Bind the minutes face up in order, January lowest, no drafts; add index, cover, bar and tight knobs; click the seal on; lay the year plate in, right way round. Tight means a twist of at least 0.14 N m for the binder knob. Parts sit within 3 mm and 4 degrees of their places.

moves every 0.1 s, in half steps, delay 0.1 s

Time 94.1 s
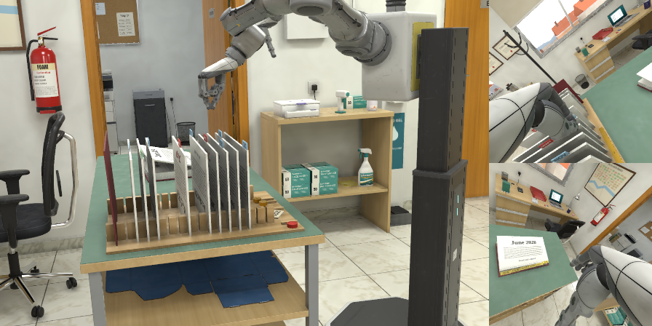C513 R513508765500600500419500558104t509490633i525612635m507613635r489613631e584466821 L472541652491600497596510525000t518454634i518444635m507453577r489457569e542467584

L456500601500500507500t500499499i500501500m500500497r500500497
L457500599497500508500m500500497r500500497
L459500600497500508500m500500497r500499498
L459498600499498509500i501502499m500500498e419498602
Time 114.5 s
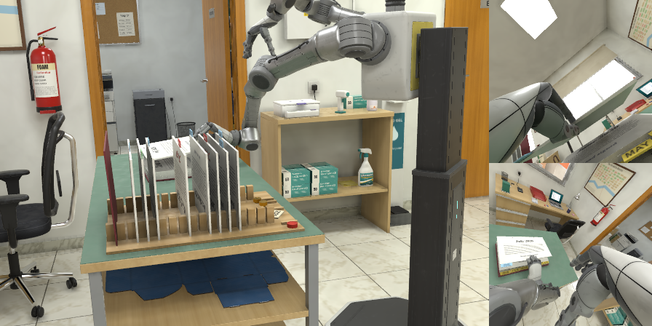C513 R513508765500600500419500558104t509490633i525612635m507613635r489613631e583466821 L447591763414545474543589513000t516462635i518442635m507452568r489454560e519523729

L506510499506500485500t500502499i500495500
L499506497506500485500t500502498i499494500m500501505r500502505
L495512497504500483500r500503507
L497528498504500483500i499497500m500501508r500503507
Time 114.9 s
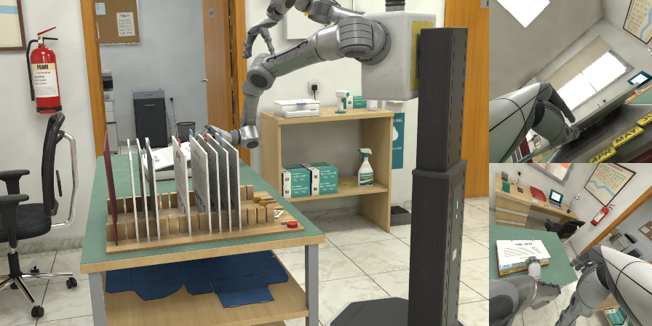C513 R513508765500600500419500558104t509490633i525612635m507613635r489613631e583466821 L446595763420555476553583516005t516466634i517437635m507452570r489455563e517521727

L512532501506500485500t500498500m500500505r500501506
L536518508505500486500m500499504
L557496509503500488500t500501500i500502500m499500505r500500503
L567478502505498486500t501494498i501506498m500500503r500500501
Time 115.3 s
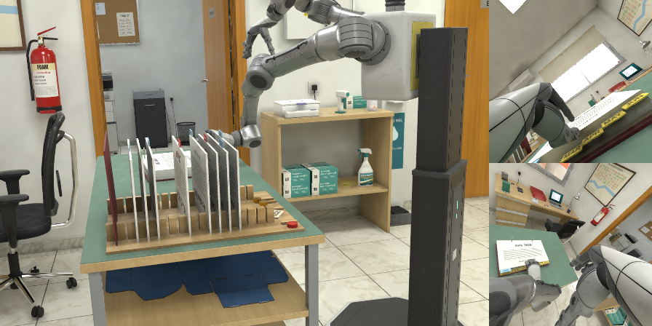C513 R513508765500600500419500558104t509490633i525612635m507613635r489613631e583466821 L451601764427564477561577519005t516465634i517435635m507452577r489457570e516522726

L556462478507494483500t502483495i503516495m500500499r500499498
L533448440511490481500t500499501i500500501m500500501r501500500e443424452
L513440412513486477500t500502502r500500501e431418427
L507438401511484476500t499504501i499496501m500500502r500500501e432418408
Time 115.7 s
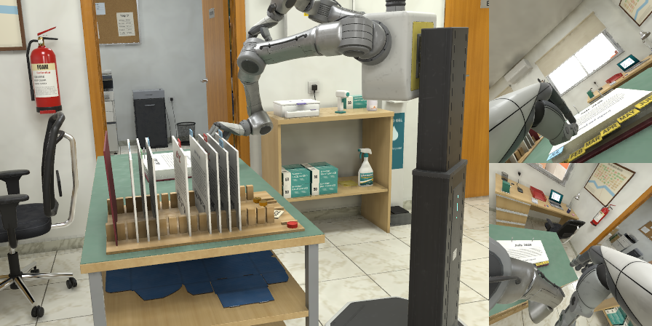C513 R514508765500600500419500558104t509490633i525612635m507613635r489613631e583466821 L461592756436574479570567527000t517459633i518442634m507453579r489457570e509508722

L505438400511484476500t500501501i499497501r500500501e443422406
L505436400513484477500
L507438401510484478500
L507438401510484478500
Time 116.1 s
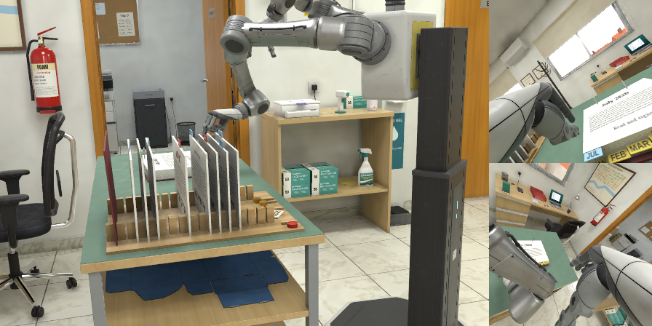C513 R513508765500600500419500558104t509490633i525612635m507613635r489613631e583466821 L463580735452586482576551540001t516462635i517437636m507453580r489457571e496489701

L507438401511484476500
L507440401511484476500
L507440401510484478500
L507438401510484478500
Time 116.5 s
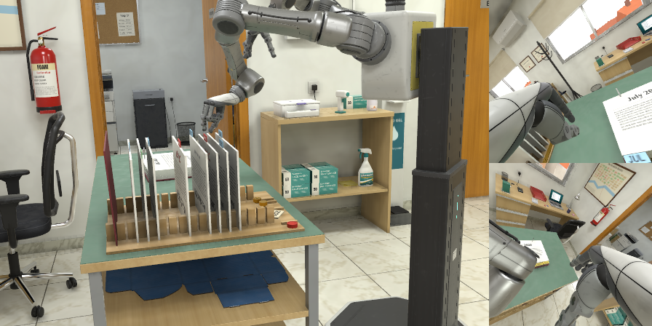C513 R513508765500600500419500558104t509490633i525612635m507613635r489613631e583466821 L465568714469594486578534552001t516462635i517437636m507453580r489457572e491474675

L508440399510486478500
L509444397510490478500
L509450395509492480500
L511456394508496481500
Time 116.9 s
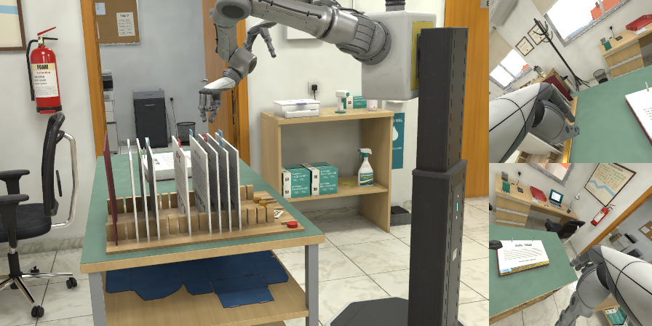C513 R513508765500600500419500558104t509490633i525612635m507613635r489613631e584466821 L467556693485599492578517561001t516462635i517437636m507453580r489457572e496464645

L511462394507498486500
L514468391506502487500
L515472392505506489500
L516478390504510491500
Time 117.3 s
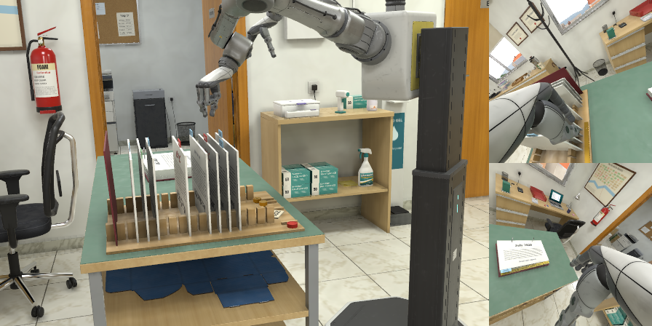C513 R513508765500600500419500558104t509490633i525612635m507613635r489613631e584466821 L470549669496600498579504561001t516462635i517437636m507453580r489457572e510461614

L516484390503514492500
L516488390503516492500
L516490390503516495500e615544409
L516490390503516495500e620548419
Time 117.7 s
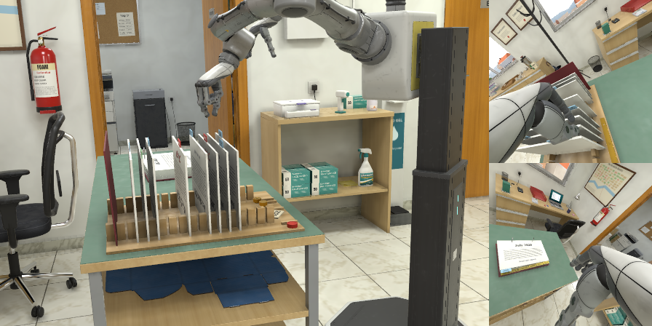C513 R513508765500600500419500558104t509490633i525612635m507613635r489613631e584466821 L473546646502600500585498552001t516462635i517437636m507453580r489457572e533467589

L518492389502518497500e619546436
L518496389502520497500e613538451
L519506397500522500500e600532466
L519520409499524504500e591516477
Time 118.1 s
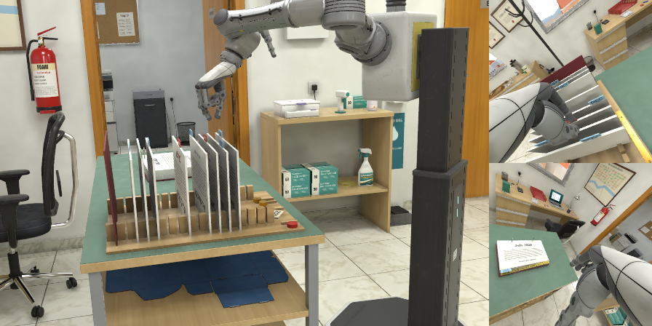C513 R513508765500600500419500558104t509490633i525612635m507613635r489613631e584466821 L476545622505600502592494540001t516462635i517437636m507453580r489457572e560477574

L518528427497524508500e570490489
L514526454497518508500e540474498
L510518478498512506500e518476502
L504508493
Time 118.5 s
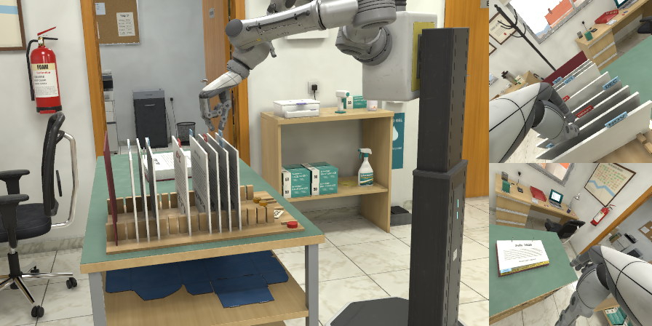C513 R513508765500600500419500558104t509490633i525612635m507613635r489613631e584467821 L479551608501600500597499525001t516462635i517437636m507453580r489457572e575477571

hold
hold
hold
L503520499e483490503
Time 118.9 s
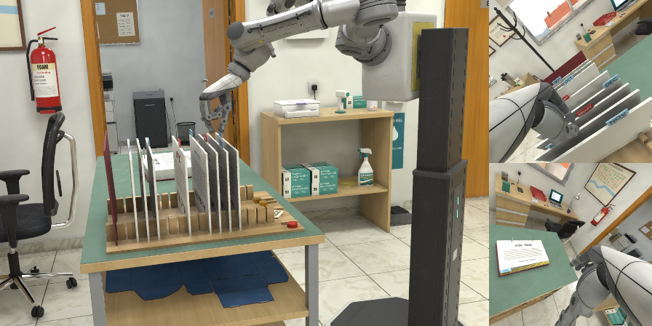C513 R513508765500600500419500558104t509490633i525612635m507613635r489613631e584467821 L479552607500600500597500524001t516462635i517437636m507453580r489457572e576475571

L501540498e467476509
L500544500e463470511
L502538501e466476511
L502524501e476486508
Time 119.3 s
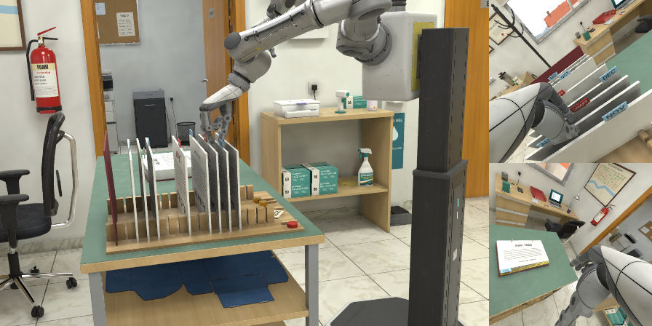C513 R513508765500600500419500558104t509490633i525612635m507613635r489613631e584467821 L478560607501600500597499524001t516462635i517437636m507453580r489457572e572471573

L503510499t500497500i500503500
L504504501t501494500i501505500
L503502502i501506500
hold
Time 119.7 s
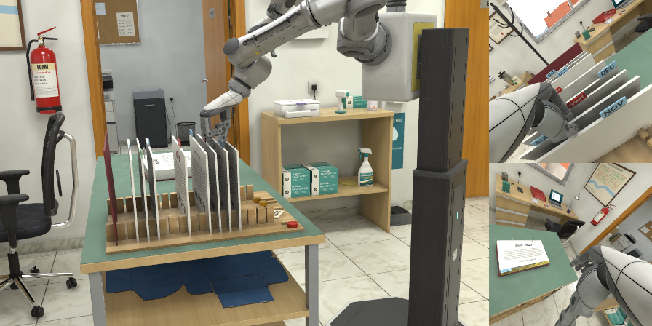C513 R513508765500600500419500558104t509490633i525612635m507613635r489613631e584467821 L479563607500600500597500524000t517459635i517440636m507453580r489457572e569470574

Lt501487495i502515494m500500499r500500498
Lt503473488i505527487m500500496r500500497
Lt505463480i508535479r500500497
Lt504464481m500500497r500500497
